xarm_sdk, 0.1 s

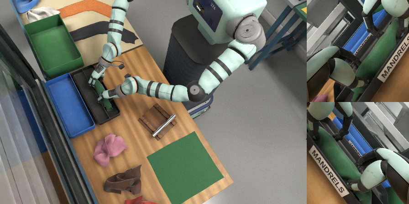R 640 -54 837, 24 10 -97, 92 29 26, 31, tips 12 17 104, 18 60 105, 3 60 105. L 639 51 836, 24 -10 -97, -93 26 -26, 30, tips 13 -18 105, 18 -60 105, 4 -62 106. Base. Camera 751 552 1938, -27 -31 -91, -87 49 8
right.set_servo_cartesian([640.5, -54.3, 836.6, 165.0, -1.5, 107.9])
right.set_gripper_position(326)
right.move_thumb(12.1, 16.7, 103.8)
right.move_index(18.2, 60.0, 105.4)
right.move_middle(3.4, 60.5, 105.0)
left.set_servo_cartesian([639.2, 50.6, 836.2, -164.9, -1.5, -106.1])
left.set_gripper_position(318)
left.move_thumb(12.7, -18.4, 104.5)
left.move_index(17.7, -60.1, 105.2)
left.move_middle(4.0, -62.0, 105.6)
base.move(0.0, 0.0, 0.0)

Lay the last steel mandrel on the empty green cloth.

right.set_servo_cartesian([640.5, -53.9, 843.9, 165.0, -1.5, 108.0])
right.set_gripper_position(363)
right.move_thumb(13.1, 15.7, 104.8)
right.move_index(18.2, 62.4, 105.5)
right.move_middle(3.4, 62.6, 105.0)
left.set_servo_cartesian([639.2, 50.8, 843.4, -164.9, -1.6, -106.1])
left.set_gripper_position(354)
left.move_thumb(12.4, -16.1, 104.5)
left.move_index(17.7, -62.2, 105.2)
left.move_middle(4.0, -63.1, 105.6)
base.move(0.2, 0.0, 0.0)
